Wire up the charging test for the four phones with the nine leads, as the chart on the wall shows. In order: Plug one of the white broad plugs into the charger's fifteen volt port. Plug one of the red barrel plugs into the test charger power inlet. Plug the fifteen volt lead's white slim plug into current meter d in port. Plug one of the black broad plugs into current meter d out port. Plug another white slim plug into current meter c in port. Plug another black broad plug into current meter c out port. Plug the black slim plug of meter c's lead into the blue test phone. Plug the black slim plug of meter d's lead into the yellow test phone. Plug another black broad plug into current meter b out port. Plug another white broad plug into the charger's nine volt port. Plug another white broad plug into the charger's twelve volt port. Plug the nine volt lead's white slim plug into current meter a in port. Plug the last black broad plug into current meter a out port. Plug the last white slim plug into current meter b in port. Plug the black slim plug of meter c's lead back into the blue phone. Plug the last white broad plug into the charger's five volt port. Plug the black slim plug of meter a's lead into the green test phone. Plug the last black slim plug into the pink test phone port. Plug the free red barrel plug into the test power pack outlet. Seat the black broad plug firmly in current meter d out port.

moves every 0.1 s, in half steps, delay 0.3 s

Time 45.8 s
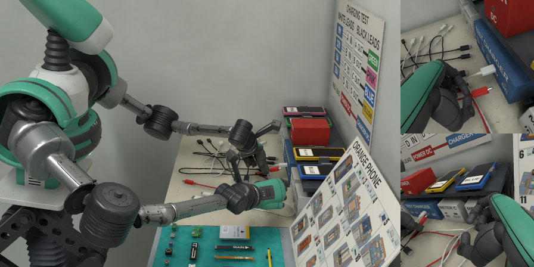C521 R543660547507551586599485501006t517531606i518562608m506543574r490540566l479539560e455621451 L549673599540592499498500400000t517462607i519449608m507455562r490457556l478458550e466641629

L514500499
L506498500
L506498500
L506498500i502510493
L507498498500498500500
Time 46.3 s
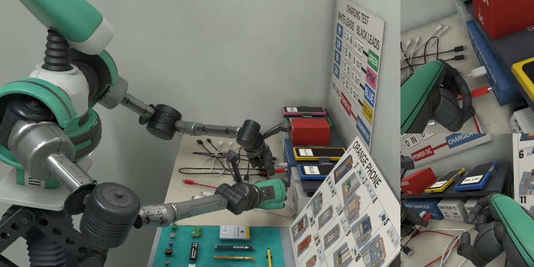C521 R543660547507551586599485501006t517531606i518562608m506543574r490540566l479539560e455621451 L554674599538592499498500400000t517462607i519449608m507455563r490457556l478458550e468639625

L505498497
L508496497501496498500t502488493i502511493
Lt503486491i503513491
Lt503484490i503515489
Lt504482488i504516487
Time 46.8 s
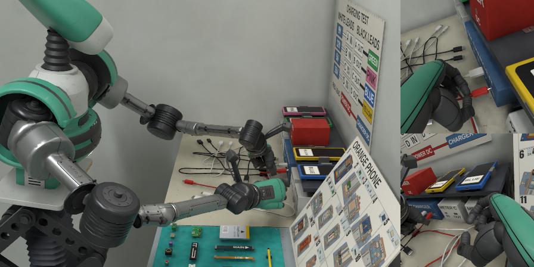C521 R543660547507551586599485501006t517531606i518562608m506543574r490540566l479539560e455621451 L555673598538593500499500400000t516462607i520449608m507455563r490457556l478458550e469639624

Lt504480487i504518486
L503498500t505478485i505519484
L494498500
L483498501
L485500503
Lt504482488i504516487r500500499
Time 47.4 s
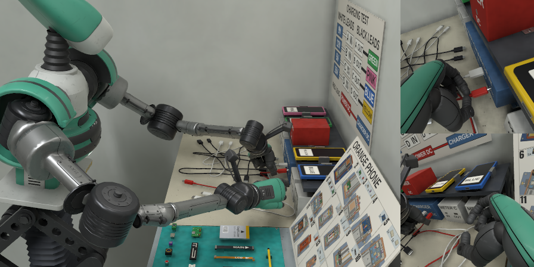C521 R543660547507551586599485501006t517531606i518562608m506543574r490540566l479539560e455621451 L555673598538592501500501400000t516462607i519448608m507455563r490457556l478458550e470639623

Lt503487492i503513491m500500499r500499499
Lt503489493i502510493
L498500499499500502500
L501500498501500508500
L503500500501500514500
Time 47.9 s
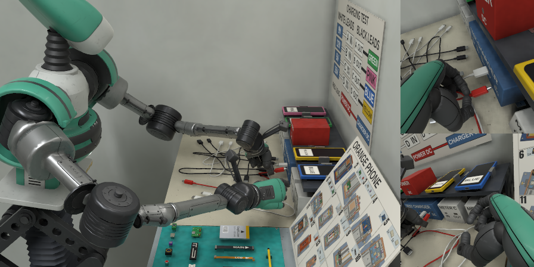C521 R543660547507551586599485501006t517531606i518562608m506543574r490540566l479539560e455621451 L553673599539592501500501400000t516462607i519449608m507455562r490457555l478458550e468640625

L506498500501500511500
L506500500
L506500500
L506498500
L507498498
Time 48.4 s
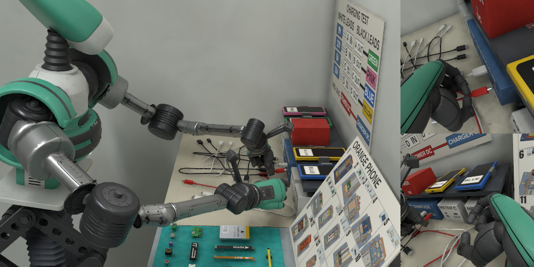C521 R543660547507551586599485501006t517531606i518562608m506543574r490540566l479539560e455621451 L553673599532595501500501400000t516462607i520449608m507455562r490456555l478458550e470638623

L507498498
L507498498500498500500
L507498498t503487492i502512491m500500501r500501500
L507498498t503485491i502514490
L507498498500498497500t504483489i503516488
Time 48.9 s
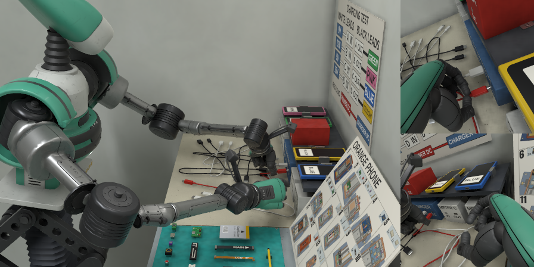C521 R543660547507551586599485501006t517531606i518562608m506543574r490540566l479539560e455621451 L554673598531595501500501400000t516462607i520448608m507455562r490456555l478458550e471637621

Lt504481487i504518486
Lt505479486i504519485
R500496500501500498500 L504498501500500500500t505478485i505520484
R501476498504498493500e519444493 L494498500
R501454493507496485500e529406488 L486498501
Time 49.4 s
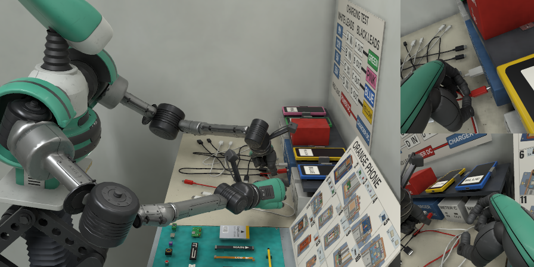C521 R543660547507551586599485501006t517531606i518562608m506543574r490540566l479539560e455621451 L555673598532595502502501400000t516462607i519448609m507455563r490457556l478458550e471637620

R503436481515492473500e518416489 L485498503t505479486i505519485
R496432480521484463500e506452492 Lt504484489i504516488m500500499r500499500
R494448479526480454500e509484505 Lt503488493i502512492r500499499
R497482479527478452500 Lt503489494i502511493
R499500483524480460500
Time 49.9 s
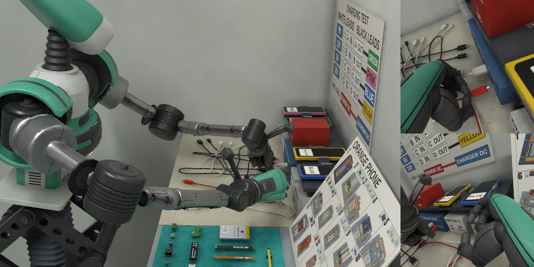C521 R544650545510542590595470504006t517531606i518562608m506543574r490540566l479539560e458608449 L553673598532595502502501400000t516461607i519448609m507455563r490457556l478458550e470638622

R499504489518484470500 Lm500500501
R498500493510490482500
hold
hold
Lr500500501
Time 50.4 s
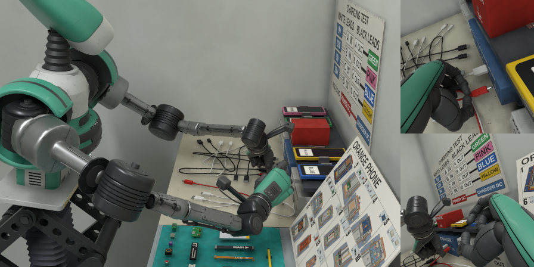C521 R543645540505521598578437509006t517531606i518562608m506543574r490540566l479539560e462610454 L553673598532595502502501400000t516462607i520448609m507455562r490456555l478458550e470638622

hold
L502500501500500503500
L502500501500500506500
R500500500 L504500501
L506500500
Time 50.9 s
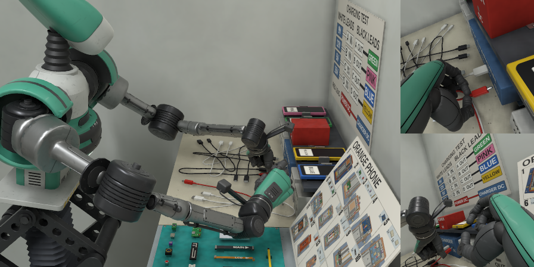C521 R543644540505520598577436509006t517531606i518562608m506543574r490540566l479539560e462611455 L552673598531595502502501400000t516462607i520448609m507455563r490456556l478458550e470638622

L506500500
L506500500
L506498500
L507498498
L507498498500498500500t503487492i502512491
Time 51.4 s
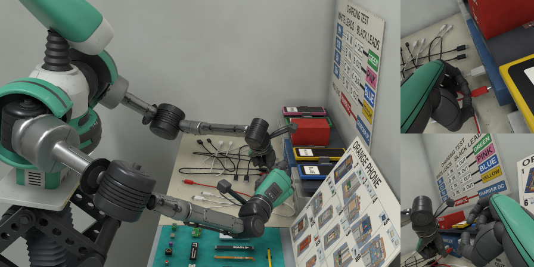C521 R543645540505520598577436509006t517531606i518562608m506543574r490540566l479539560e462611455 L554673598529596502502501400000t516462607i520448609m507455563r490456556l478458550e471637621

L508496499t503485490i502514489
L508496499500498500500t504483489i503516488
Lt505481487i504518486
L506496500t505479485i504519484
Li505520483
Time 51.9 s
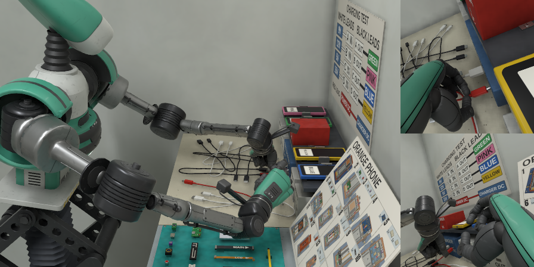C521 R542644540505520598577436509006t517531606i518562608m506543574r490540566l479539560e462611455 L555673598529596502503501400000t515462607i519448609m507455563r490456556l478458550e472637619

hold
L508496499498498499500
L511496499498494499500
L515494497501494498500
L518494497501496498500
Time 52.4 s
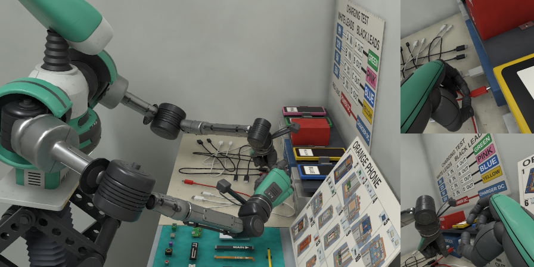C521 R542644540505520598577436509006t517531606i518562608m506543574r490540566l479539560e462611455 L555673598529596502503501400000t515461607i519448609m507455563r490456556l478458550e472636619

L520494498
L521494500498498499500
L520496498
hold
L511494496
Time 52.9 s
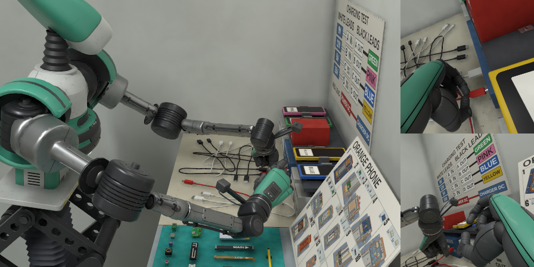C521 R542644540505520598577436509006t517531606i518562608m506543574r490540566l479539560e462611455 L556673598528596504507502400000t512461607i519448609m507455563r490456556l478458550e473635617

L503494497e501496508
L500496497
hold
hold
L500496497
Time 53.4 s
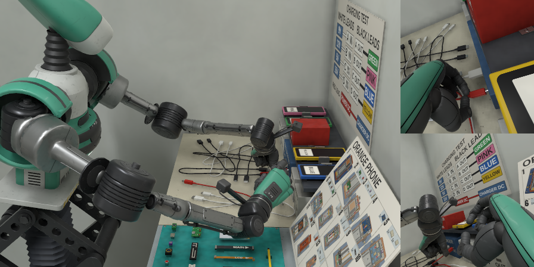C521 R543644540505520598577436509006t517531606i518562608m506543574r490540566l479539560e462611455 L556673598529596503508501400000t512461607i519448609m507455563r490456556l478458550e474635617

L498496499
L498496499
L501496498
L504498498
L507500498
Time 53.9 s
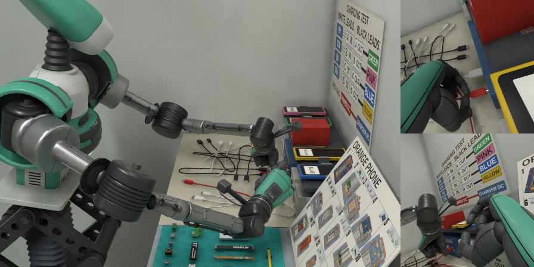C521 R543645540505520598577437509006t517531606i518562608m506543574r490540566l479539560e462611455 L556673598529596503508501400000t513461607i519448609m507455563r490456556l478458550e474635618

L513498498
L515496497
L518496497
L521496497
L521496497
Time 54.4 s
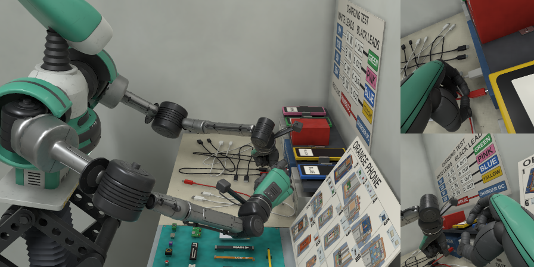C521 R542644540505520598577436509006t517531606i518562608m506543574r490540566l479539560e462611455 L556673598528596503508501400000t512461607i519448609m507455563r490456556l478458550e474635617

hold
L511496496
L503496497
hold
L504498498
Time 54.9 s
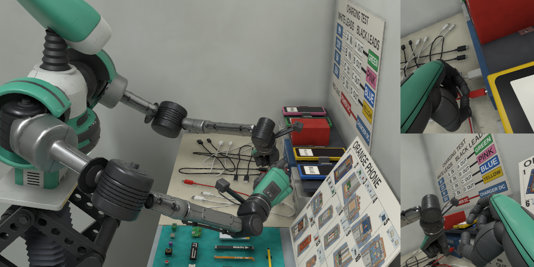C521 R542644540505520598576436509006t517531606i518562608m506543574r490540566l479539560e462611455 L556673598528596503508501400000t512461607i519448609m507455563r490456556l478458550e474634617

hold
hold
L503498497
L500498497
R500500500 L500496497
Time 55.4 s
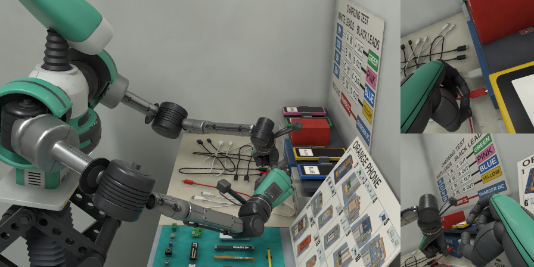C521 R542644540505520598577436509006t517531606i518562608m506543574r490540566l479539560e462611455 L556673598529596503508501400000t512461607i519448609m507455563r490456556l478458550e474635617

hold
L504498498
L507500498
L513498498
L515498497
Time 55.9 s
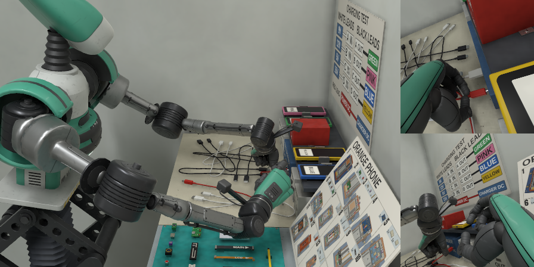C521 R543645540505520598577436509006t517531606i518562608m506543574r490540566l479539560e462611455 L556672598529596503508501400000t513461607i519448609m507455563r490456556l478458550e474635618

L521496497
L524498497
hold
hold
L512496495
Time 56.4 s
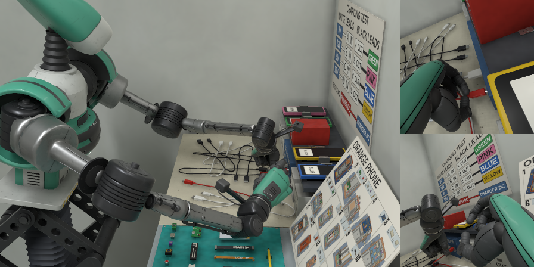C521 R542644541505520598576436509006t517531606i518562608m506543574r490540566l479539560e462611455 L556673598528596504508501400000t512461607i519448609m507455563r490456556l478458550e474634616

L505496497
L504496498
hold
hold
hold
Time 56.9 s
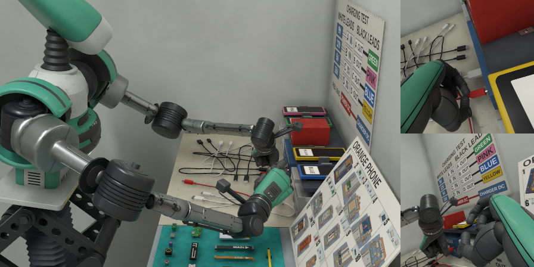C521 R542644540505520598577436509006t517531606i518562608m506543574r490540566l479539560e462611455 L556673598529596503508501400000t512461607i519448609m507455563r490456556l478458550e474635617

L504496495
L501494496
L501492496
L501490496
L505490494
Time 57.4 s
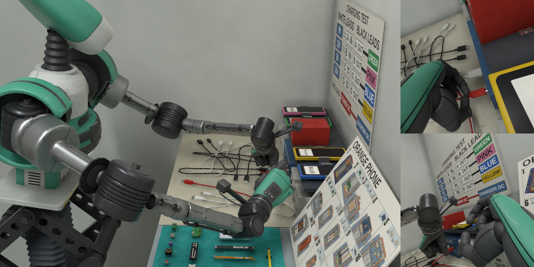C521 R542644540505520598577436509006t517531606i518562608m506543574r490540566l479539560e462611455 L556672598529596503508501400000t513461607i519448609m507455563r490456556l478458550e474635617

L511494496
L515496497
L518498497
L521498497
L518498497
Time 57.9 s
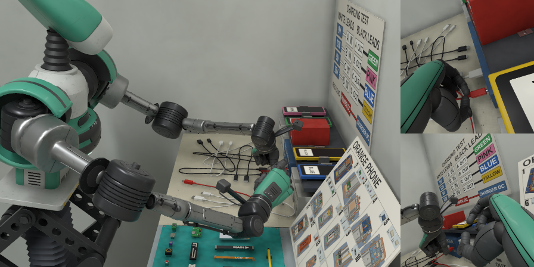C521 R542644540505520598577436509006t517531606i518562608m506543574r490540566l479539560e462611455 L556672598528596503508501400000t513461607i519448609m507455563r490456556l478458550e474635617

hold
L515496497
L508498499
L500498500
L498498499
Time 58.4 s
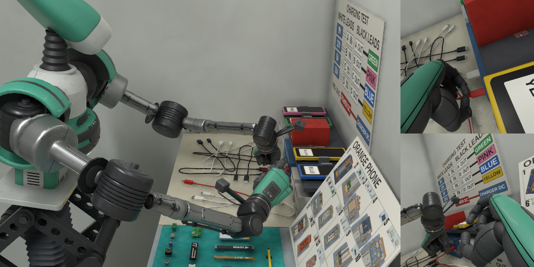C521 R542644540505520598576436509006t517531606i518562608m506543574r490540566l479539560e462611455 L557671598528596503508501400000t513461607i519448609m507455563r490456556l478458550e475634615

hold
hold
L498498499
hold
hold
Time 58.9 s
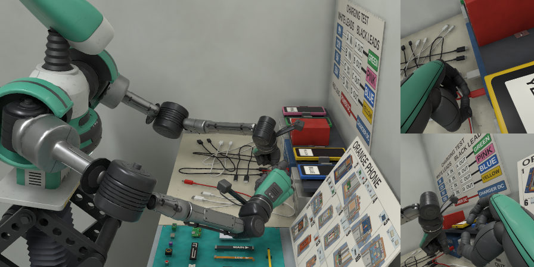C521 R543645540505520598577436509006t517531606i518562608m506543574r490540566l479539560e462611455 L557671597529596503508501400000t513461607i519448609m507455563r490456556l478458550e474635616

hold
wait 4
R497498495499500502500
R491498471495502512500 Lt507482487i504517486m500500501r500501501l500500501
R481500442490502523500 Lt506492494i502506493m500501505r500501502l501501503
R472500413486502532500 Lt505504500i500494498m500501509r500504506l501502507
